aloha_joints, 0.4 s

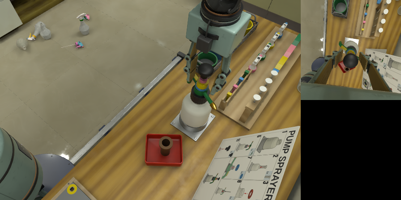R joints 40 31 95 0 54 -40, 630 -500 1014, 0 0 -100, 0 -100 0, 73. Torso joints 24. Base. Camera 176 -671 1597, 42 36 -83, 62 -78 -2
[0.694, 0.535, 1.654, 0.000, 0.947, -0.693, 0.41, 0.024, 0.000, 0.000, 0.000]

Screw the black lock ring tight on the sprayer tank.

[0.696, 0.535, 1.653, 0.005, 0.951, -1.358, 0.41, 0.024, 0.000, 0.000, 0.000]
